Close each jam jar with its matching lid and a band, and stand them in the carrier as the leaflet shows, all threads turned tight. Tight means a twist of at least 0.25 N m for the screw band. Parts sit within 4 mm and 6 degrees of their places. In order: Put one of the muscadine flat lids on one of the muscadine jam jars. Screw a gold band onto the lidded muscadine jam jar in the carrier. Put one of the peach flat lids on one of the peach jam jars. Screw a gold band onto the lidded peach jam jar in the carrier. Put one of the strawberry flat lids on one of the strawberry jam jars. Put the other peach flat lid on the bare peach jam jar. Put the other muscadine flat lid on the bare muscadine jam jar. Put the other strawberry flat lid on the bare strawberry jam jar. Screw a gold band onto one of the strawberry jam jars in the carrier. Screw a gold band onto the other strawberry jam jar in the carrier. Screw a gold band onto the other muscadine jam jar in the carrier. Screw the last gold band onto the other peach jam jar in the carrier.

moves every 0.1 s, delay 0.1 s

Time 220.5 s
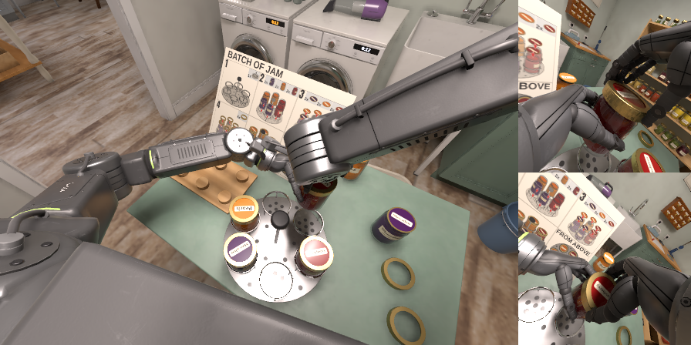C555 R530596310499600499573501569066t514503605i518580605m503581605r489577603l477575592e569504276 L530610311550534420415500447064t513499606i518422607m503422605r489423602l477423591e420591305

R502498499500529499500
R502498499500524499500
R501498499500522499500e490505505
R501498499500521499500e487501503
R501498498500521499500e485499502
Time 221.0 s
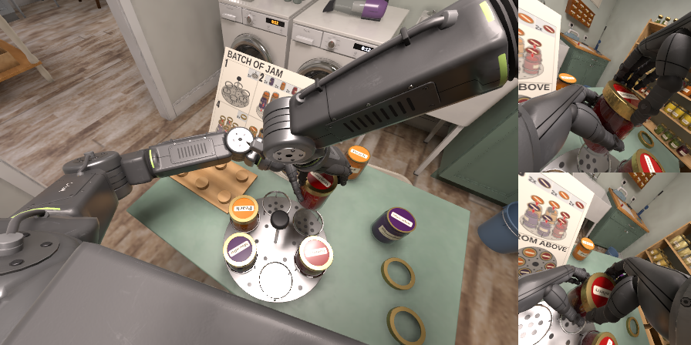C556 R530596311499600500595501532066t512503605i518580606m503581605r489577603l477575592e561505279 L530609311549534420415500448065t512499606i518422607m503422605r490422602l477423591e420591305

R502498498500521500500e485498501
R502498498500519500500
R501498498500500500500e500501501 L501499498500500500500
Rt511545490i497476499r501493500
hold
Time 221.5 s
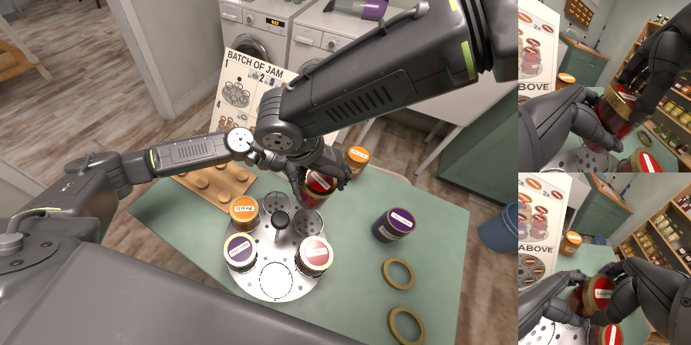C556 R530596311500600500599500510065t505502604i519578606m504581605r490578603l477575592e557505279 L530610311548534419414500449065t511499606i518422607m504422606r490422602l477423591e421591306

R501498498
Rt510546490r501493500 Lt502458495i499517501r500509500
hold
R501498499500505500500
R501498499500511500500e493501501
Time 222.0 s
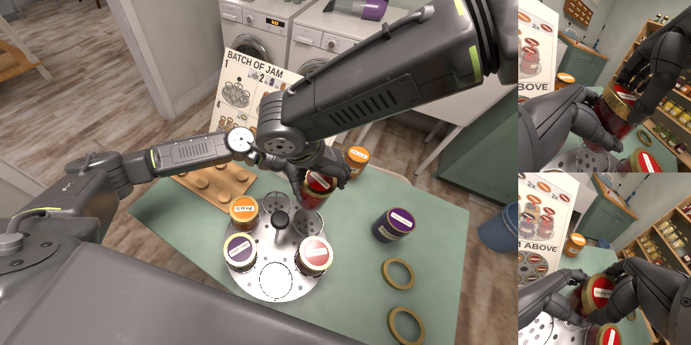C556 R530596311500600500598500517066t511502605i519579606m504581605r490577603l477575592e558505279 L530610311548534419414500449065t511499606i518422607m503422606r489422602l477423591e421591306

R501498499500517500500e489500500 Lt503458496i499518501
R501498499500521500500t511546489i497476499m499485499e486499500
R500498498500498500500e502501501 L500499499500500500500
Lt505458496
R501498498t516546489
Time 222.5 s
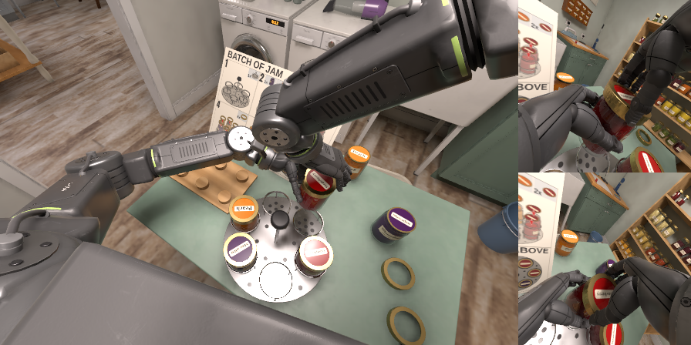C556 R530596311500600500600500504065t507502604i519578606m504581606r490578603l477575592e555505279 L530609311547534418413500450065t510499606i518422607m503422606r489422602l477423591e421591306

hold
hold
L500499498t504468499i500513501m500513499r500507500
Lt501489501i500504501m500504500r500502500
Rt501544489r501493500 Lt500501500i500499500m500499500r500499500
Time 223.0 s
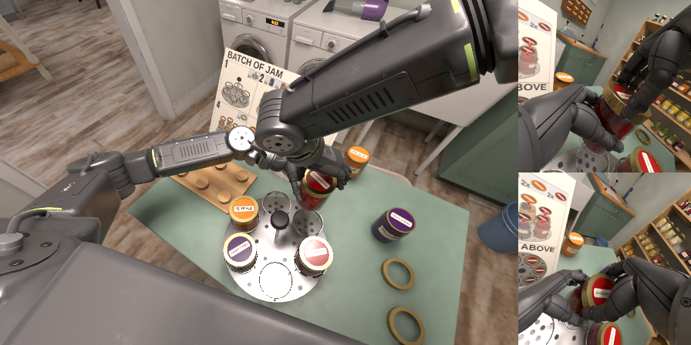C556 R530596311500600500599500514064t519503605i518579606m503581606r489577603l477575592e557505279 L530610311547533418413500451065t511499606i517422607m503422606r489423602l477423591e421591306

Li500499500m500499500r500498500
Rt499544489i498475498r502493500 Lt500501500i500499500m500498500r500498500l501500500
R501499498500500500500t497543489r503492500 L500500500t500501500i500499500m500497500r500497500l501499500
R501502496500496500500e504504502 L496500506t501503500i500498500m500494500r500494500l500496499
R502507492500491500500t495543489m502485499e509507503 L491499515t502505499i500495499m500491500r500489500l499492497
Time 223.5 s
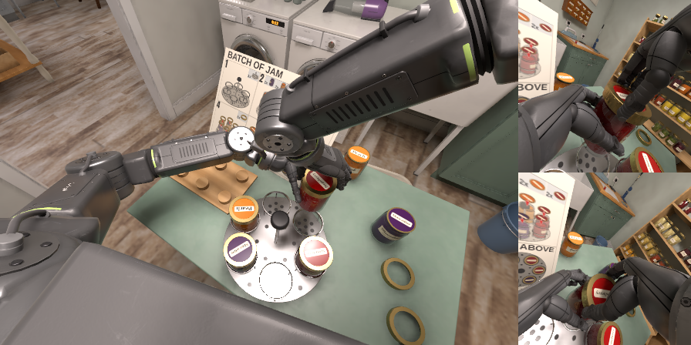C556 R530597311500600500599500513063t520504605i516579606m502580606r488576603l477575592e557505279 L530610311547534419414500450072t511503605i518418606m503419606r489420602l478422590e421591306

R502511489500483500500e515511505 L484499527t502506499i500493498l499492496
R503514487500475500500t494543489e517510504 L477498538501500499500i500494498m500496499l499493496
R503516486500468500500 L471495546t500503499
R503518485500464500500t494544489i500476499m502485499r504493500 L467490548501499500500t500502499
R503517485500465500500 L466484543
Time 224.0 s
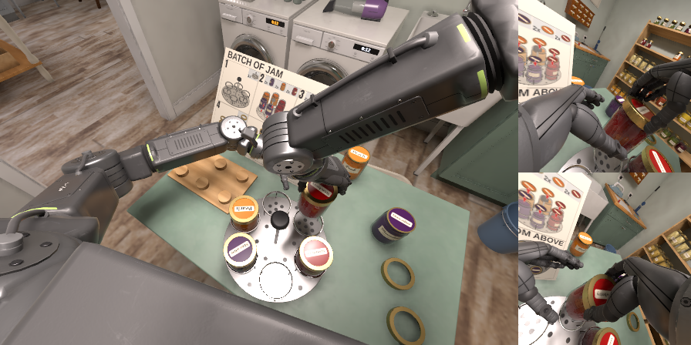C556 R531601308500600500594500535064t517503605i516578605m503580606r488577603l477575592e562508281 L524609322548534419414500450080t513509604i518412604m503411605r489410602l477415587e420590306

R502515486500468500500 L469481535t500501500
R502512488500474500500 L474480526
R502509491500480500500 L481483517
R501505493500487500500 L488488510501500500500
hold
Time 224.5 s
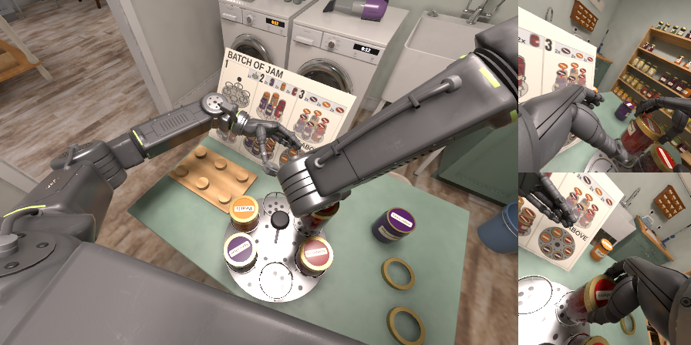C556 R532607304500600500573500569064t511503605i518578606m504581606r490579603l477575592e565509281 L513603335548534419414500449080t512511603i518411604m503411605r489410602l477415587e418586307

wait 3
Rt502544490r502491500
R501498499
hold
Rt503544490
hold
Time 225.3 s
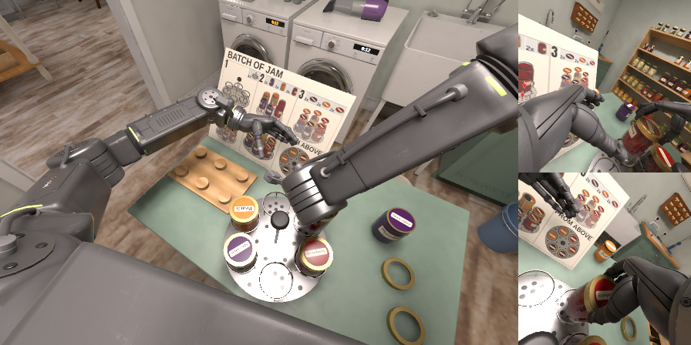C556 R532608303500600500568500573064t511503605i518578606m504581606r490579603l477575592e566509281 L511602337548535420414501449080t512510603i518411604m503411605r489410602l477415587e417585308

hold
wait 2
L501499498
Rt504544490m500484499
hold
L501499498
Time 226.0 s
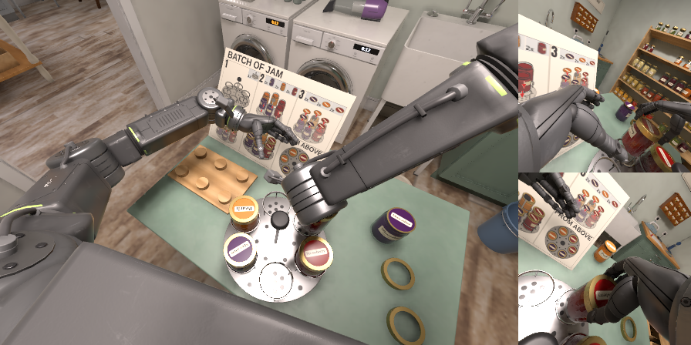C556 R532608303500600500568500573064t512503605i518578606m504581606r490579603l477575592e566509281 L511602337548535420414501449080t512510603i518411604m503411605r489410602l477415587e417585308

hold
hold
R499501500
R497504501499500500500
R495508502499500499500
R495512502e495515509
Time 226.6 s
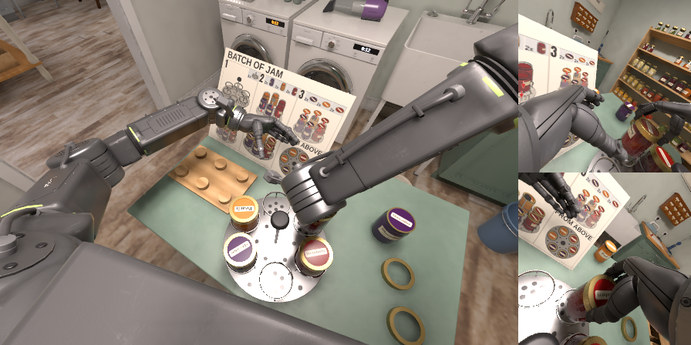C556 R532609303500600500568500573064t514503605i518578606m504581606r490579603l477575592e565510281 L511602337548535420414501449080t512510603i518411604m503411605r489410602l477415587e417585308

R496513502499500499500e498519510
R497513501499500499500t501544489e502520510
R499510500498500499500
R500507499
R500504499499500499500
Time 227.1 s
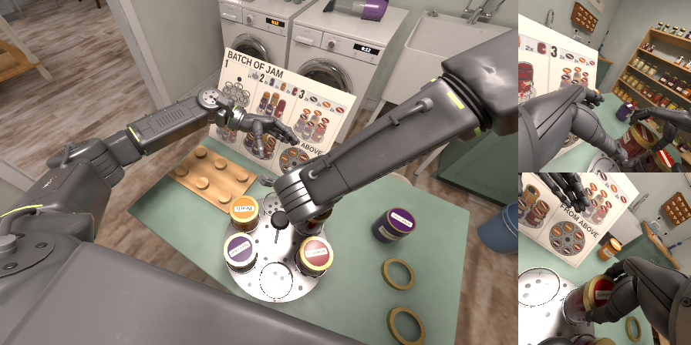C556 R530614304502600498568500573064t514503605i518578606m504581606r490579603l477575592e565516284 L511602337548535420414501449080t512510603i518411604m503411605r489410602l477415587e417585308

hold
hold
hold
hold
R501505498e506512504
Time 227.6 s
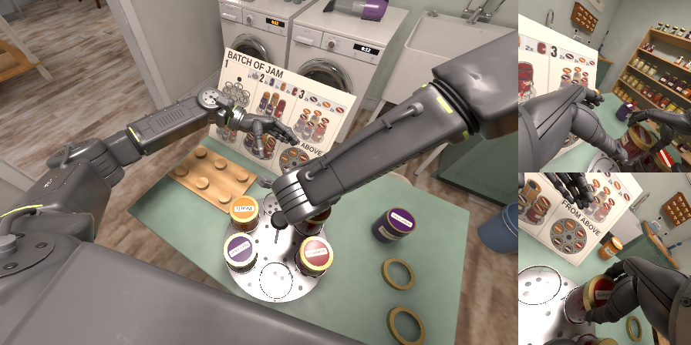C556 R530616304503600497568500573064t514503605i518578606m504581606r490579603l477575592e564517285 L511602337548535420414501449080t512510603i518411604m503411605r489410602l477415587e417585308

R501512498e509522507
R501518498
R501519498t500544489
R501516498e503521506
R501513498e505519505
